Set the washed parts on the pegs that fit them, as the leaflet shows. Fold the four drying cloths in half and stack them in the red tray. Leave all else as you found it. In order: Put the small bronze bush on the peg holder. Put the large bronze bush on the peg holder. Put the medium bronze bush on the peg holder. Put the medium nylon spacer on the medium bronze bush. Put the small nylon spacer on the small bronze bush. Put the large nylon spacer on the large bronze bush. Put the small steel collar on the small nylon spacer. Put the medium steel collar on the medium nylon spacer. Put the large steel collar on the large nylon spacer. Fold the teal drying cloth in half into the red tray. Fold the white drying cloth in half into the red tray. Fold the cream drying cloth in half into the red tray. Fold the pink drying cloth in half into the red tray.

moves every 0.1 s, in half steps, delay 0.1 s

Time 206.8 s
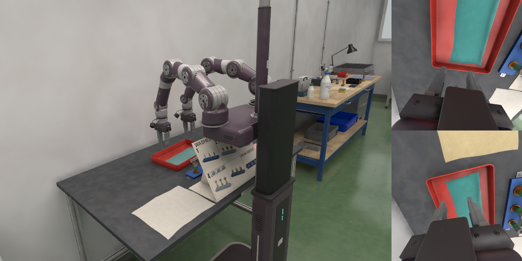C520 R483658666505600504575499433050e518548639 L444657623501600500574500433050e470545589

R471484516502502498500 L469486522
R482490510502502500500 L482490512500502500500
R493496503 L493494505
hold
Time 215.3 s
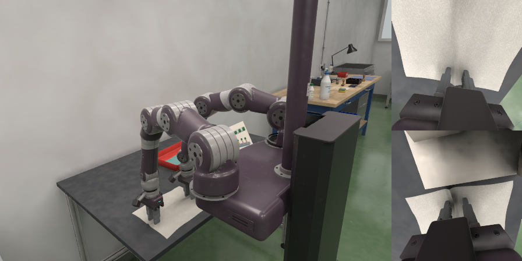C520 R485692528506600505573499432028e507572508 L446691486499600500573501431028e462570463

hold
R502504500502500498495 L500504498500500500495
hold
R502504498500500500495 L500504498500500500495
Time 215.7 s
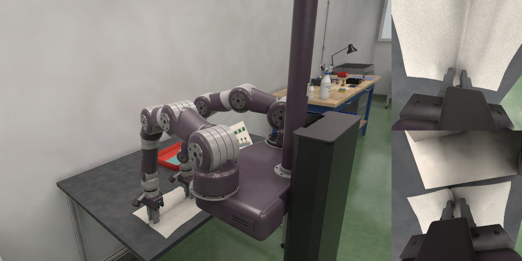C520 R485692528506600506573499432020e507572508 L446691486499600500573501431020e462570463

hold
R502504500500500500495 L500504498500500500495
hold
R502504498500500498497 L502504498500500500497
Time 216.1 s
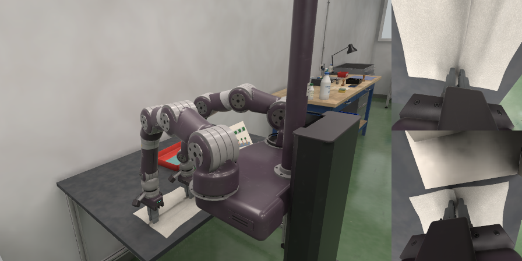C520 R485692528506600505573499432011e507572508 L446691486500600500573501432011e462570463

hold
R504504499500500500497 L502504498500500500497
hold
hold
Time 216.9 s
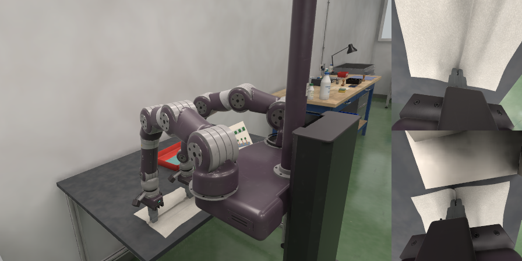C520 R485691528506600505573499432002e507571508 L446691486500600500573500432002e462570463

R499468496502500500504 L499466496500502500504
R499460496 L499460496
R496454497500500500500 L497456495
R494452497 L494452497
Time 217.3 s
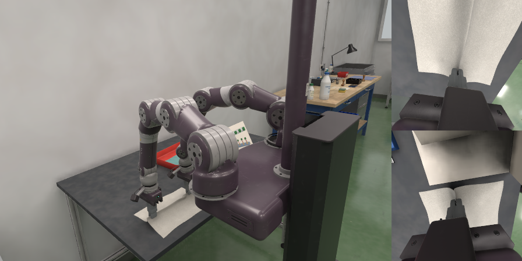C520 R484685527506600506573500432002e507566507 L445684486499600500572501431002e461564462

R492450497 L492450497
R492450497 L492452497
R493450495 L490452497
R492452497 L490452497
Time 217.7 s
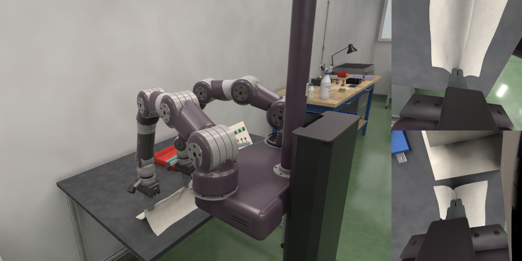C520 R482674527506600506573500432002e507557506 L443674485499600500572501431002e461555460

R490452499 L490452499
R488452500 L490452501
R487452504 L487452504
R487456508 L487454506500498500500
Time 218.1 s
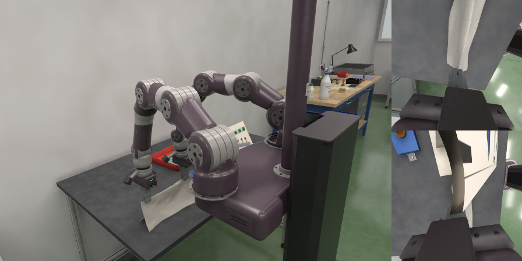C520 R480665527506600506573500432002e508549504 L441664485499600500572501431002e461547458

R484456514500498500500 L484456512
R482458516 L484458514498496500500
R481460519500496500500 L483460518
R481462521 L483462520500496500500
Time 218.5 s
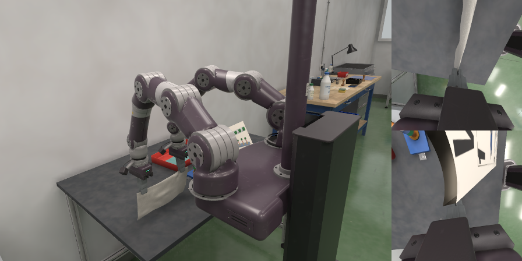C520 R476656530506600506574499433002e509544504 L437655488500600500574500433002e462541456

R480462523500496500500 L483462520
R480462523 L483462520500496500500
R478462523500498500500 L485462520
R478462523500498500500 L485462520500498500500
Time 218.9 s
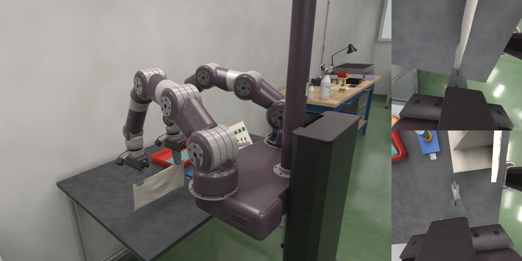C520 R472648535506600506576499435002e510542505 L433647493500600500575500434002e462539455

R481466521500496500500 L485464520500498500500
R483468518 L485468518500496500500
R488474514500498500500 L488474514
R490478513 L493480509
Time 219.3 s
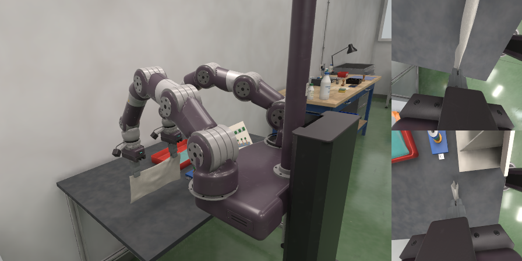C520 R467641540506600506577499436002e510542506 L430640497500600500577500436002e462537455

R495486507 L495484507
R497490504 L497490504500498500500
R500494502500498500500
hold
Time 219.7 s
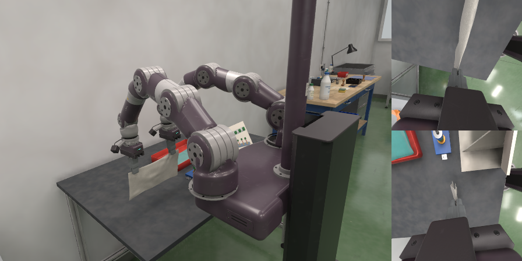C520 R466639541506600505577499436002e510542506 L429638498500600500577500436002e462537455

hold
hold
hold
hold
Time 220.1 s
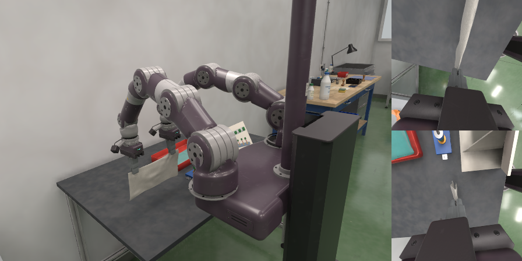C520 R466639542506600505578499437002e510542507 L429638498500600500577500436002e462537455

hold
hold
hold
hold
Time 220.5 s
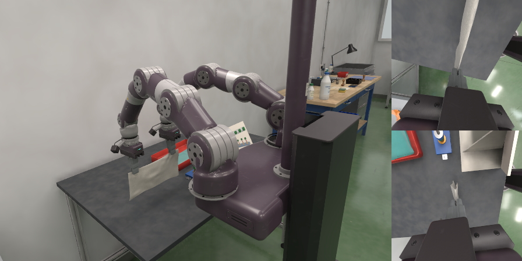C520 R466639542506600505578499437002e510542507 L429638498500600500577500436002e462537455

hold
hold
hold
hold
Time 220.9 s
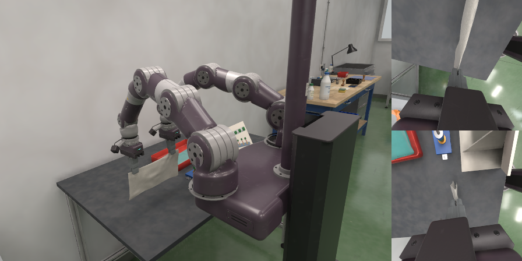C520 R466639542506600505578499437002e510542507 L429638498500600500577500436002e462537455

hold
hold
B501499500
B504496500
B509490500
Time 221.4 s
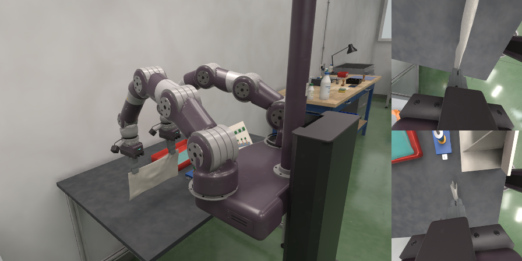C520 R466639542506600505578499437002e510542507 L429638498500600500577500436002e462537456

L502498502 B514483500
B520476500
B525470501
R504500503 B530464501
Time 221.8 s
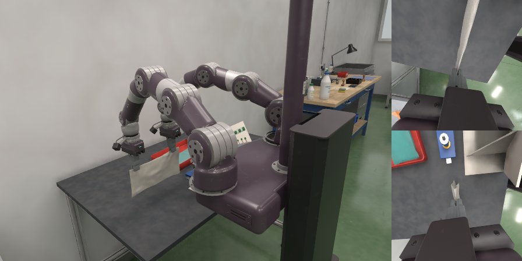C520 R466639549506600506578499437002e511543515 L429638506500600500577500436002e462537464

B535459500
B538456500
B541452501
B544449501
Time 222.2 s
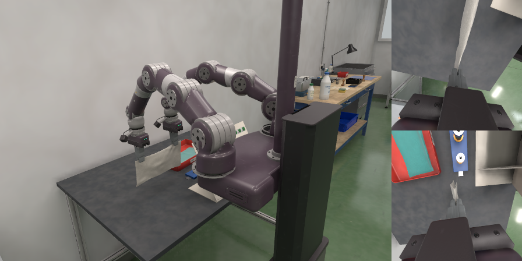C520 R468639571506600506578499437002e512543536 L431638528500600500577500436002e464537485

B546446500
B547445500
B549443501
B549444501
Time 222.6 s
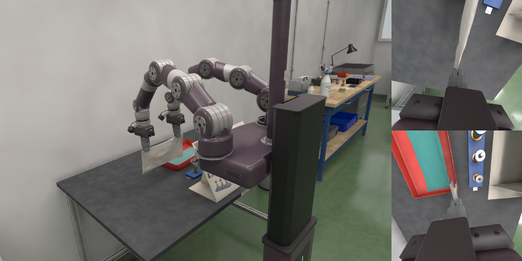C520 R469639600506600505578499437002e514542565 L433638557500600500577500437002e466537514

B548444501
B546445500
B544447500
B542451500
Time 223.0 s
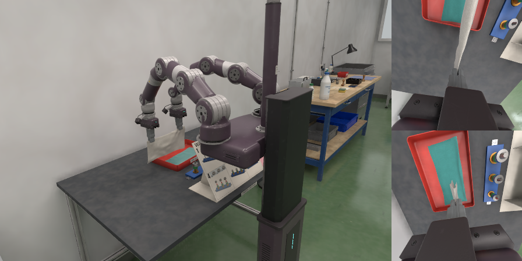C520 R471639630506600505578499437002e516542595 L434638587500600500578500437002e468537544

B539455501
B536458501
B531463500
B527469500
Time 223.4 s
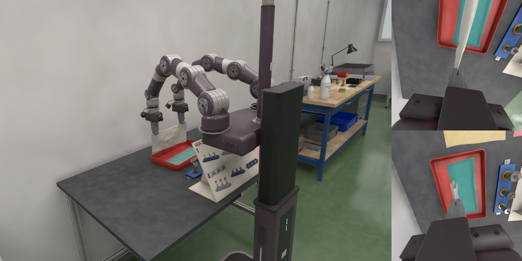C520 R473639656506600505578499438002e518542621 L436638612500600500578500437002e470537569

B521475500
B516481500
B510488500
B505494500
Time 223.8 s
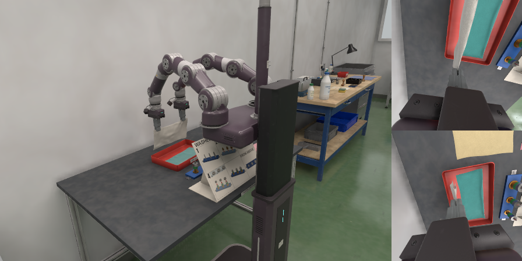C520 R474639670506600505578499438002e519542635 L437638627500600500578500437002e471537584

hold
hold
hold
hold
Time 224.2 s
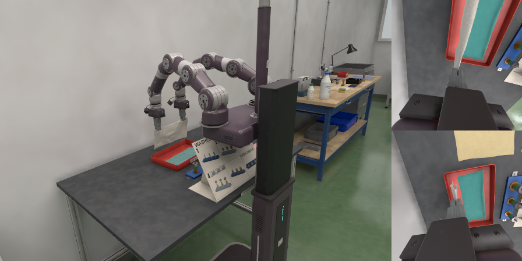C520 R474639672506600505578499438002e519542637 L438638628500600500578500437002e471537586

hold
hold
hold
hold
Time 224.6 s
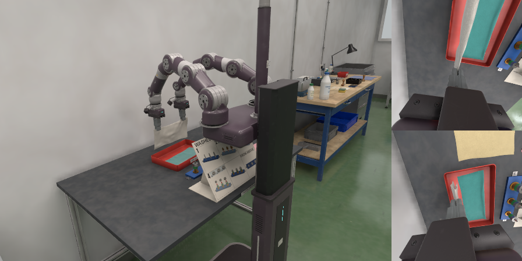C520 R474639672506600505578499438002e519542637 L437638629500600500578500437002e471537586

hold
hold
hold
hold
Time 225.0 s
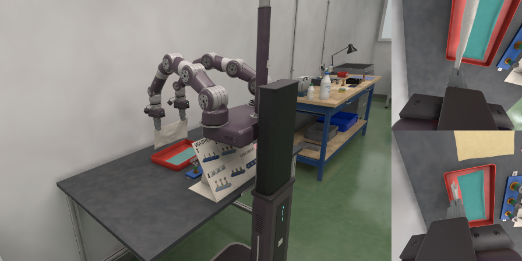C520 R474639672506600505578499438002e519542637 L437638628500600500578500437002e471537586

hold
hold
hold
hold
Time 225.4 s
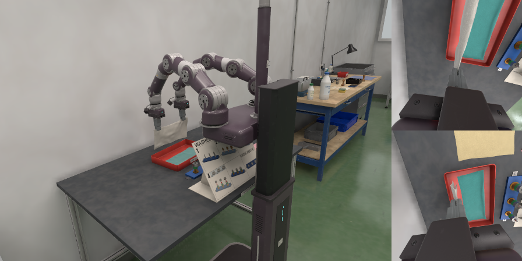C520 R474639672506600505578499438002e519542637 L437638628500600500578500437002e471537586

hold
hold
R502502498 L502500498
R504504501 L504504501
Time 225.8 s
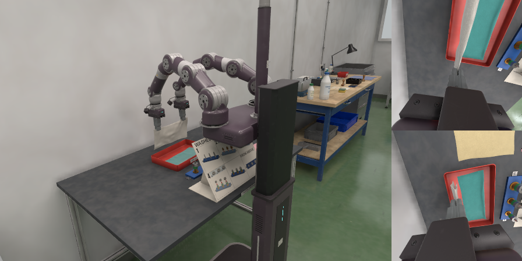C520 R474639672506600505578499438002e519542637 L437638628500600500578500437002e471537586

R506512503 L506512503
R507518505 L507518505
R509524507 L509524505
R509526507500502500500 L509526507502502500500
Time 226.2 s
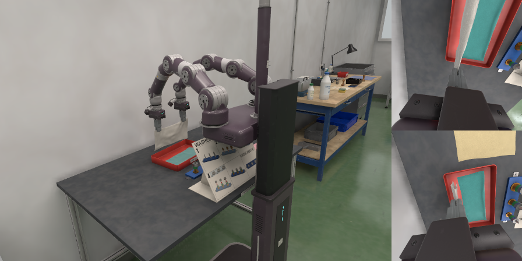C520 R475642672506600505578498438002e519544638 L438640629500600500578500437002e471539587

R507528507 L509528505
R508528503 L507528505
R508530501502500500500 L506528503
R506528501 L506528499
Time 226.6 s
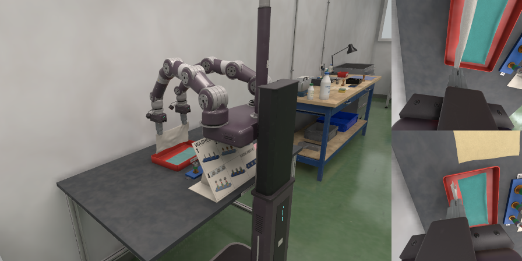C520 R476648674507600505577498437002e518548640 L439647631500600500577500436002e471543589

R504530499 L505530497
R502530498 L502530498
R503530496 L505530497
R505528497 L505530497
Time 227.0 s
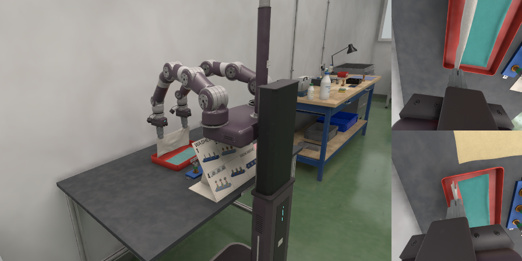C520 R477654674507600506577498437002e517553640 L440653631500600500577500436002e470548590

R507528493 L507528493
R512528490 L509526491
R514524488 L516524486
R518522484 L518522484
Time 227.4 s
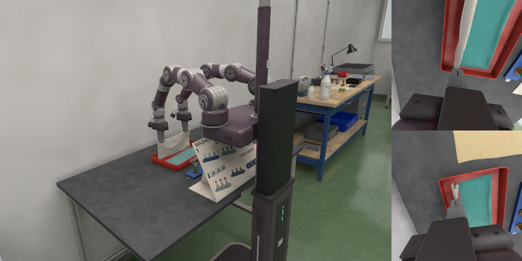C520 R478661673507600506577499437002e517557641 L441660630500600500577500436002e469552591

R519520482 L519520482
R521518483 L519518482
R521518483 L521518483
R521518483 L521518483
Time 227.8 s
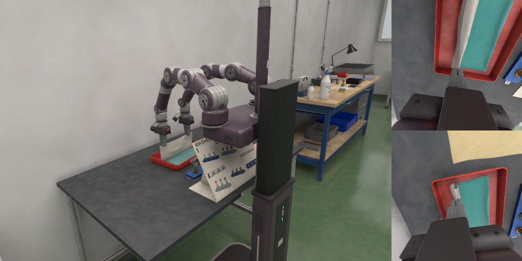C520 R481666670506600506577499437002e517557640 L444664627500600501577500436002e470553591

R521518483 L521518483
R521518483 L521516483
R521516483 L521516483
R521518481 L521516481
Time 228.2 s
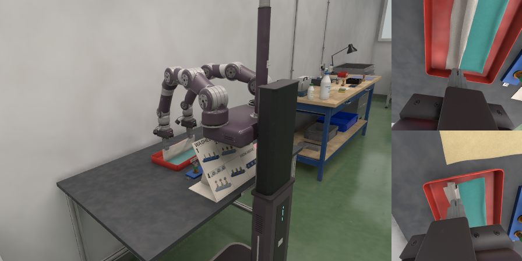C520 R485670667506600506577499437002e517557640 L448669624500600501577500436002e471554591

R518514484 L521516483
R518514484 L518514486
R512508490 L514508490
R507504493 L507504493
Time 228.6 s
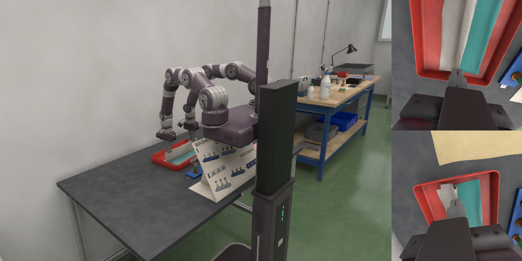C520 R489673664506600506577499437002e517558639 L452672621500600500577500436002e472555592

R505500497
L503500496
hold
hold
R505502497 L505500497
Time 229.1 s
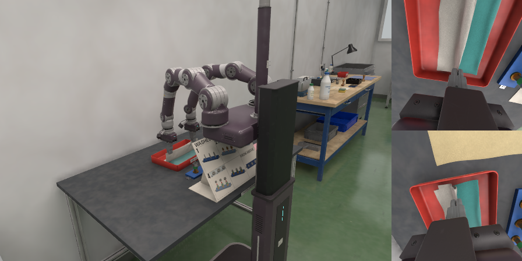C520 R490674663506600506577499437002e517558639 L453673620500600500577500436002e472555592

R507504493 L507504493
R514510490 L512510490
R516514486 L516514486
R519516482 L521516483
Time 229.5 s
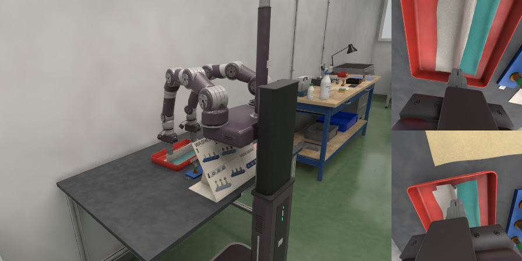C520 R491676662506600506578499437002e517558639 L454674619500600500577500436002e472555592

R521518481 L521518483
R521518483 L521518483
R520520485 L521518483
R521520483 L521520483
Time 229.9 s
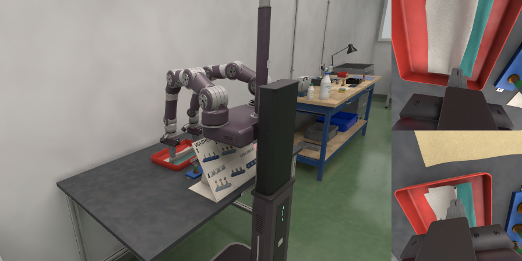C520 R495680659506600506577499437002e517560638 L458678616500600500577500436002e473557592

R518522484 L518522484
R516520484 L516520486
R516520486 L516518486
R514514490 L512514488
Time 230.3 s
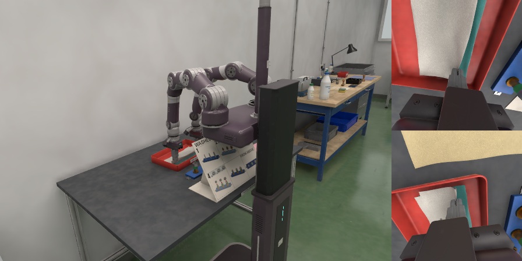C520 R498684656506600506577499437002e517562638 L462683613500600500577500436002e474560593

R509508493 L509510491
R505504495
hold
hold
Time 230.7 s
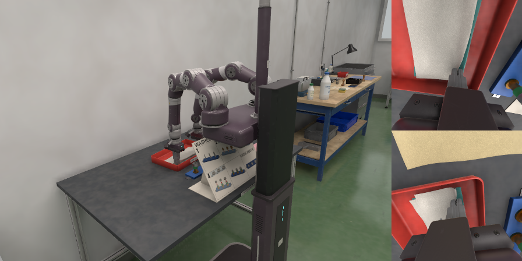C520 R500687655506600506577499437002e517564638 L464686611500600500577500436002e475562593

hold
R505498497500500500520 L505498497500500500520
R509498493 L507498493
R509498491 L509498491
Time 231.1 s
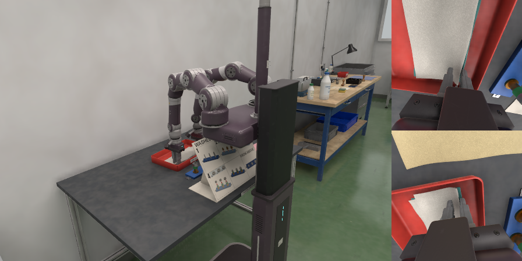C520 R501687654506600506578498437022e517564638 L464686611500600500577500436022e475562593

R509496491 L509498491
R509496493 L509498491
R509496493 L507496493
R507494495 L507492495
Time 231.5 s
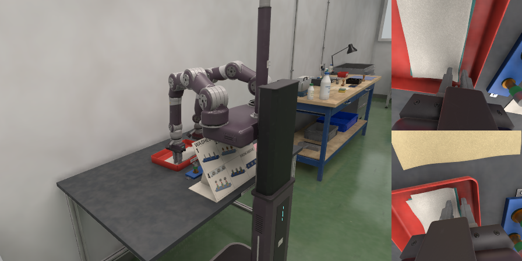C520 R502687653506600506578499437022e518563637 L465686609500600500577500436022e475561593

R505490495 L507490497
R503482496 L505484497
R503476496 L503476496
R505470497 L502468498
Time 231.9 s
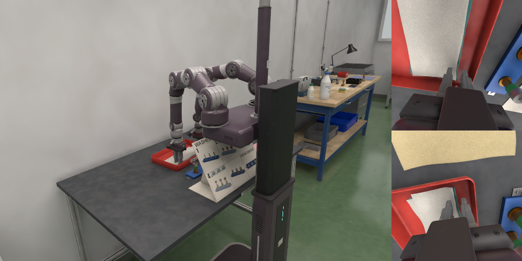C520 R503684652506600506577499437022e518561637 L466683609500600501577500436022e476559593

R504464501 L502464500
R505464523498502502500 L503464521
R510466544497504504500 L506466541500502500500
R512468556495504503500 L506468553500504500500
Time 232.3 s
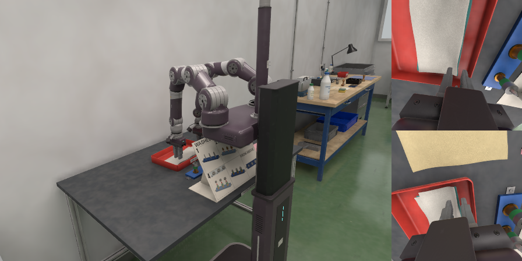C520 R503677655505600505577499436022e520555638 L467676611500600501577501436022e477553593

R512468558495502503500 L506468553
R510468554497502504500 L507468551500504500500
R511470548497504504500 L508472544
R509476538 L505476535500502500500
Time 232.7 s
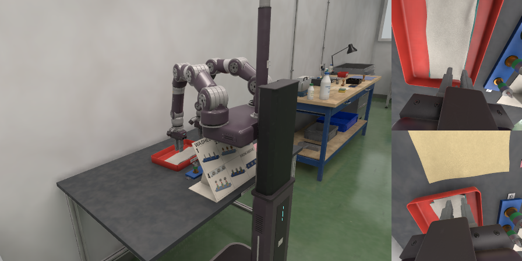C520 R505671667502600502576499435022e525550645 L468670623500600500575501434022e481550595

R506480529498502502500 L502482527500502500500
R504488517 L502490514
L501496504
hold
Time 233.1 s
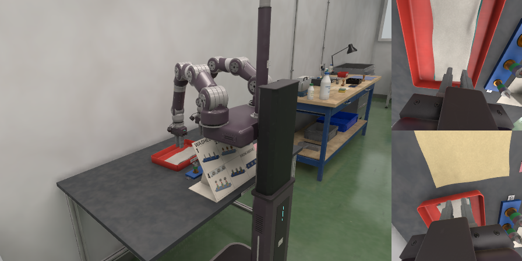C520 R506668673501600500575499434022e529549649 L469667628500600500574500433022e483549596

hold
R501498496
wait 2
L499498496
hold
